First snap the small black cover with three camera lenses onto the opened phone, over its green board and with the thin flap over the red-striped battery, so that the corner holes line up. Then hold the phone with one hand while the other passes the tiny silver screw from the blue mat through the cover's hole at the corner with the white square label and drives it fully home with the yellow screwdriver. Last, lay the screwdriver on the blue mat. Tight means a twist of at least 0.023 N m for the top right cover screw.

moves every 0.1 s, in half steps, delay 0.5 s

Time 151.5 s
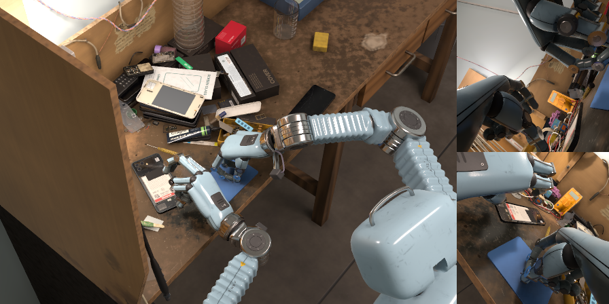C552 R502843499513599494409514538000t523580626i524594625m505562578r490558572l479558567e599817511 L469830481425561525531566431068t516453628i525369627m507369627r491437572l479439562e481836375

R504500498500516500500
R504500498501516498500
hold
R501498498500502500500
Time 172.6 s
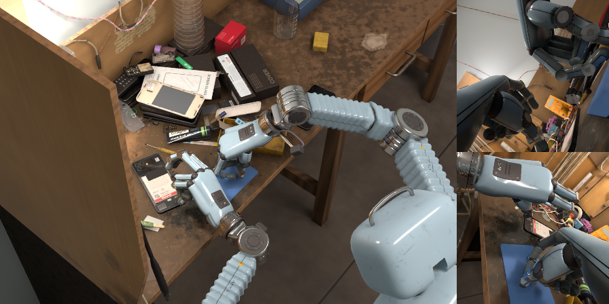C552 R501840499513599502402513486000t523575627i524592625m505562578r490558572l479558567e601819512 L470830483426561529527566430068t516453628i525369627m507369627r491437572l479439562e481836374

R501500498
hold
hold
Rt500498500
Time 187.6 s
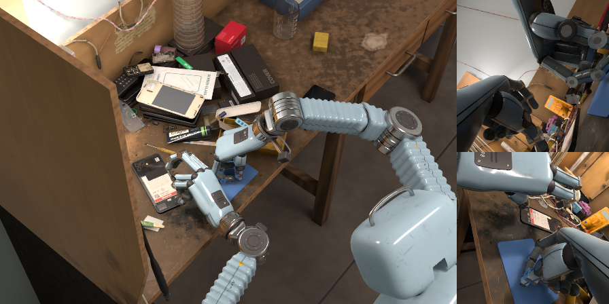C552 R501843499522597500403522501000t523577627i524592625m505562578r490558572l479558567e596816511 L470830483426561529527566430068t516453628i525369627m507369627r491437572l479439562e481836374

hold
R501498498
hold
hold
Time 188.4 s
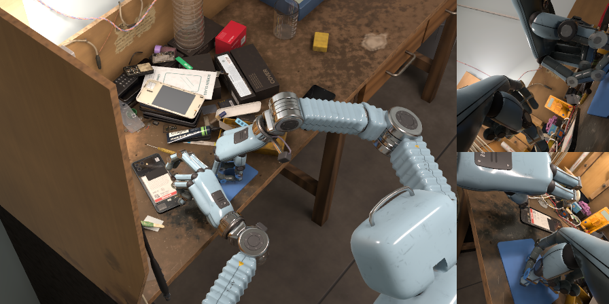C552 R501843499522597500403522501000t523577627i524592625m505562578r490558572l479558567e597816511 L470830483426561529527566430068t516453628i525369627m507369627r491437572l479439562e481836374

R501498498
hold
hold
hold
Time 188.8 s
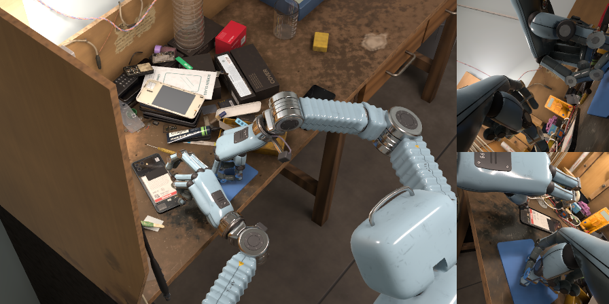C552 R501843499522598500403522501000t523577627i524592625m505562578r490558572l479558567e596816511 L470830483426561529527566430068t516453628i525369627m507369627r491437572l479439562e481836374

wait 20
Lt499507500i500510500m500510499
Li502510500m501510499
Lt499507500i502510500m500510499
Lt499508500i501510500m499510499
Lt499508499i499510499m498509498
Lt499509499i499510499m499509498
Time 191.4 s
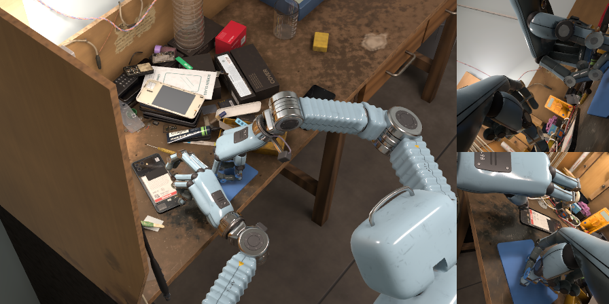C552 R501842499522598500403522501000t523577627i524592625m505562578r490558572l479558567e596816511 L470830483426561529527566430068t516454628i525369627m507369627r491437572l479439562e481836374

Lt499509498i499509498m499509497
Lt499509498i499509498m500509497
Lt499509498i499509498m500509497
Lt499509498i499509498m500508497
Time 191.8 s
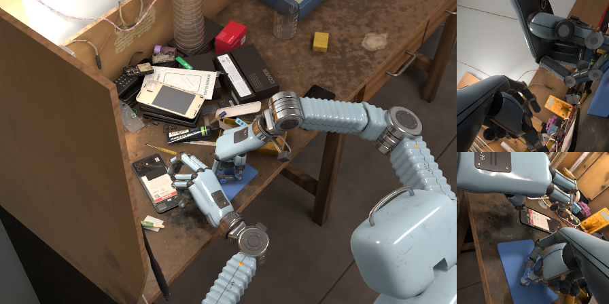C552 R501842499522598500403522501000t523577627i524592625m505562578r490558572l479558567e596816511 L470830483426561529527566430063t515463628i527383627m506383626r491437572l479439562e481836374

Lt499509497i499509497m500508496
Lt499509497i498509497m500508496
Lt499506498i498508497m500508496
Li499508496m500508496
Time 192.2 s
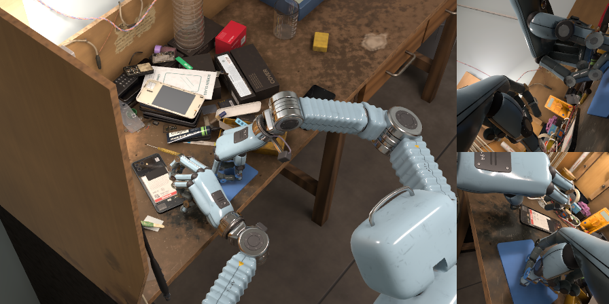C552 R501842499522598500403522501000t523577627i524592625m505562578r490558572l479558567e596816511 L470830483426561529527566430062t514474626i525395625m505395622r491437572l479439562e481836374

Lt500500501i499508496m500507495
Lt500498501i499508496m500507495
Lt500498501i499508495m500507495
Lt500498501i499507495m500506495
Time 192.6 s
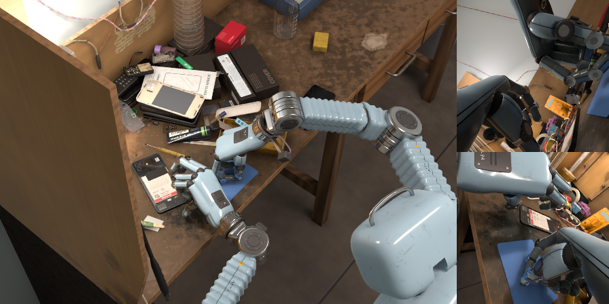C552 R501842499522598500403522501000t523577627i524592625m505562578r490558572l479558567e596816511 L470830483426561529527566430062t513485623i524406621m505405617r491437572l479439562e481836374

Lt500499501i499507495m500506495
Li499507495m500506495
Lt500501500i499507495m500506495
L501496496504502495500t500502499i499506494m500505494
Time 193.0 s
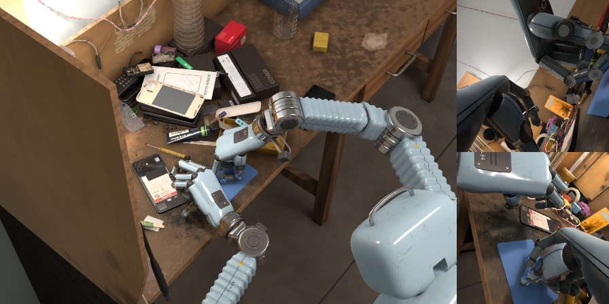C552 R501842499522598500403522501000t523577627i524592625m505562578r490558572l479558567e596816511 L470830483426561529527566430052t512484624i522416617m505414611r491437572l479439562e481836374

L501494493509502489500i500506494m500505494
L502492488517500483500i500506494m500505494
L501488486520500478500t500502499i500505494m500505494e500508490
L500488484521500473500t500502499i499505494m500504494e500506487
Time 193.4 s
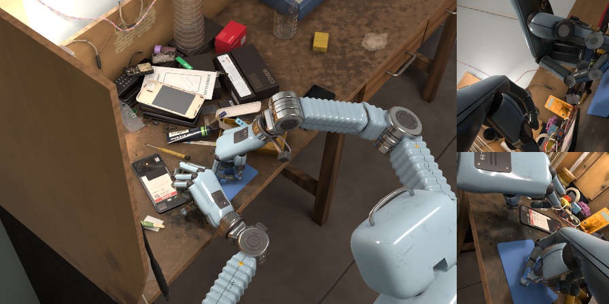C552 R501842499522598500403522501000t523577627i524592625m505562578r490558572l479558567e596816511 L470830483426561529527566430039t513478626i521425610m505421605r491437572l479439562e481836374

L498488483523500472500t500503499i499505494m500504494e501510486
L492490488524502473500i499505494m500504494
L481494495521502473500i500504494m500503494
L470496499521500473500t500499501i500503495m500503494
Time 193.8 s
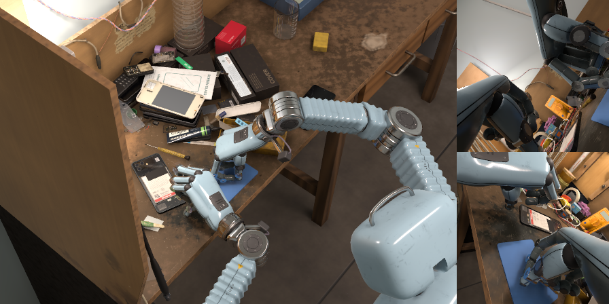C552 R501842499522598500402522501000t523577627i524592625m505562578r490558572l479558567e596816511 L470829482433566535533569435034t513481625i521433603m505428598r491437572l479439562e481838373

L463498504524500473500t500498501i500501496m500503494
L461498507524500473500i500500496m500503493
L461500507523500475500t500503499m500502494e504512495
L462500506523502475500t500503499i500499497m500502495
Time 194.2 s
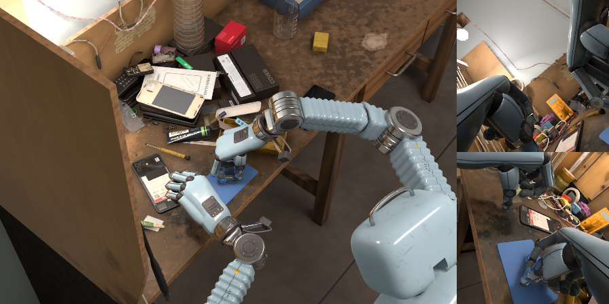C552 R501842499522598500402522501000t523577627i524592625m505562578r490558572l479558567e596816511 L469827479448571548548570447031t513483624i519439595m505433590r491437572l479439562e482840370

L461498504524502473500t500502499i500499497
L461500507523500472500i500499497
L461502507521500473500i500499497
L468504505520500478500t499502499i500499497
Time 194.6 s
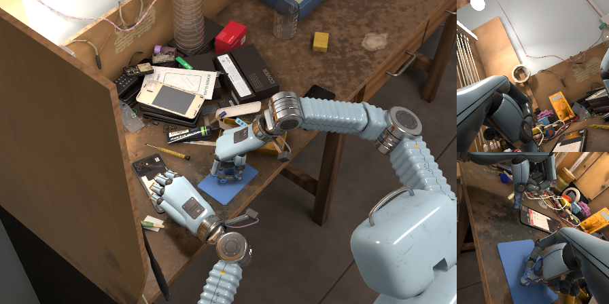C552 R501842499522598500402522501000t523577627i524592625m505562578r490558572l479558567e596816511 L462826481464571560562566459024t513479626i520441589m505436582r491437572l479439562e483844368

L475508503517500483500t499503499i500499497
L485512503510500490500i500499497
L494516501t500501500i501499497
L498514499t500499500i501499497e501504496
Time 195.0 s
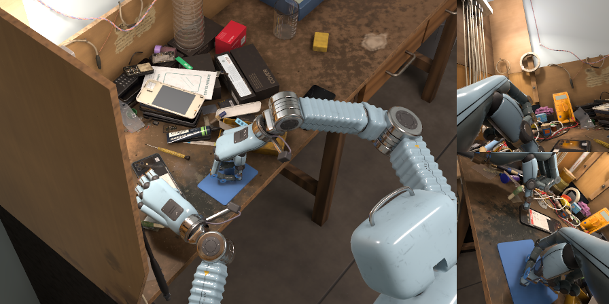C552 R501842499522598500402522501000t523577627i524592625m505562578r490558572l479558567e596816511 L454826483479566572575558469026t513481625i520440585m505438579r491437572l479439562e484847368

L501508498i501499497
L501502498i500499497
Lt500502499
Lt500504499
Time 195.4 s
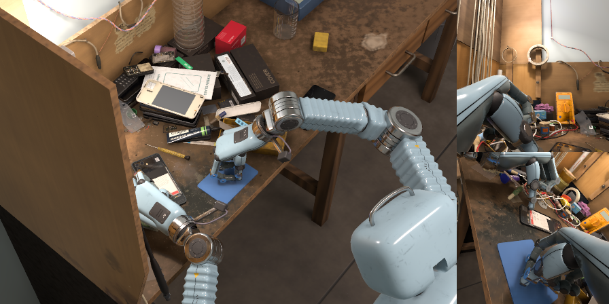C552 R501842499522598500402522501000t523577627i524592625m505562578r490558572l479558567e596816511 L449829485487560579581552474027t512482625i520438582m505438578r491437572l479439562e486851369

hold
L502500501t500502499
L502502501t500501500
L500506500t500499500
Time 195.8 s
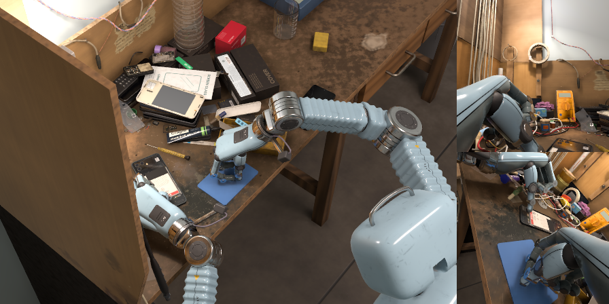C552 R501842499522598500403522501000t523577627i524592625m505562578r490558572l479558567e596816511 L449830485486560579581552474027t513481625i521437578m505438578r491437572l479439562e486852368

L501508498t500499500
L501508498t500502499
Lt500502499
Lt500503499
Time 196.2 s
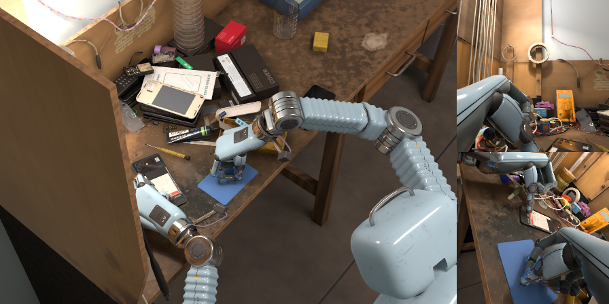C552 R501842499522598500403522501000t523577627i524592625m505562578r490558572l479558567e596816511 L449831485486560579581552474029t513483624i520437577m505438578r491437572l479439562e486852368

hold
hold
Lt499501500
L501504498t499500500
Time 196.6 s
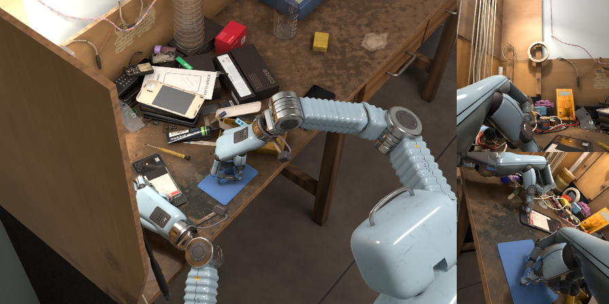C552 R501842499522598500402522501000t523577627i524592625m505562578r490558572l479558567e596816511 L449832485486560579581553474028t513482625i520437577m505438578r491437572l479439562e486853368

L504504498t499499500
L504504495
L507504495500500500500t499501499
L509504492t499503499
L513502487t499505498
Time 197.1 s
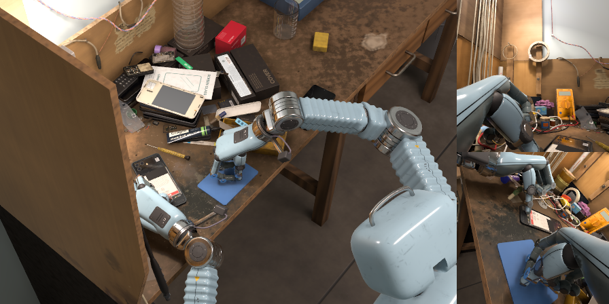C552 R501842499522598500402522501000t523577627i524592625m505562578r490558572l479558567e596816511 L449832485487560579581552474028t513482625i520437577m505438578r491437572l479439562e486853368

L517502485t499504498
L519504482t499502499
L521500481
L522498479t500501500
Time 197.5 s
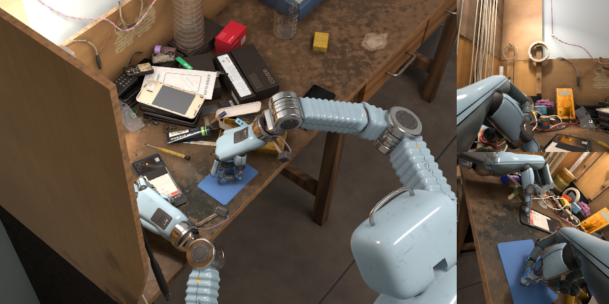C552 R501842499522598500403522501000t523577627i524592625m505562578r490558572l479558567e596816511 L450832484487560579581552474027t513481625i520437577m505438578r491437572l479439562e486853367

L522498479t500501500e498498483
L522498482t500499500e498496483
L522498482t500499501
L522498479
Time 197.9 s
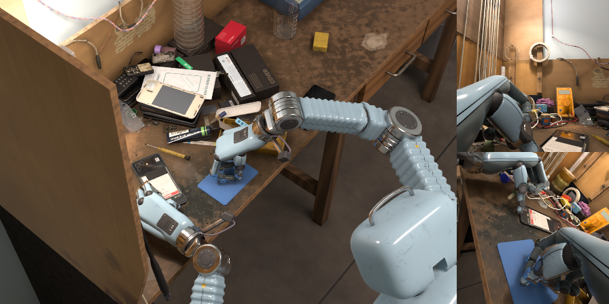C552 R501842499522597500403522501000t523577627i524592625m505562578r490558572l479558567e596816511 L454833480487560579581552474030t513484624i520437577m505438578r491437572l479439562e487855365

L521502481
L521500481t500503499
L522498479t500503499
L521498481t500503499
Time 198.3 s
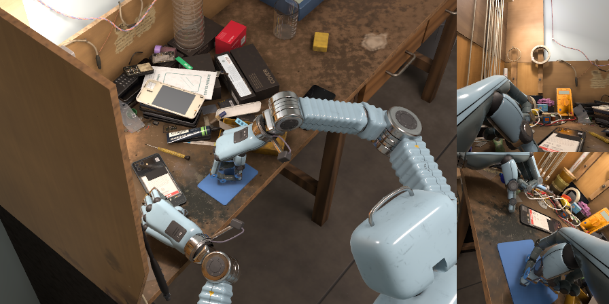C552 R501842499522598500402522501000t523577627i524592625m505562578r490558572l479558567e596816511 L459833476487560579581552474029t513483624i520437577m505438578r491437572l479439562e487855361

L519500482t500503499
L516500487t500503499
L512500492e498494493
Le497494497
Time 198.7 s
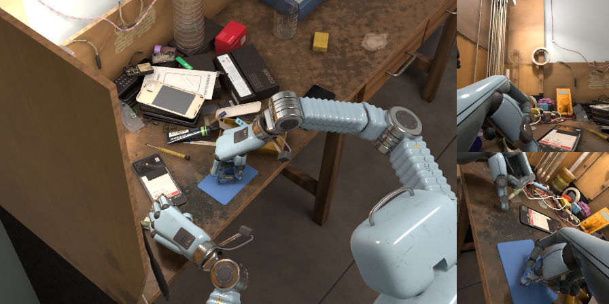C552 R501842499522598500403522501000t523577627i524592625m505562578r490558572l479558567e596816511 L463833471486560579581552474023t513477627i520437577m505438578r491437572l479439562e488856357

hold
Lt500501500
hold
L500496500
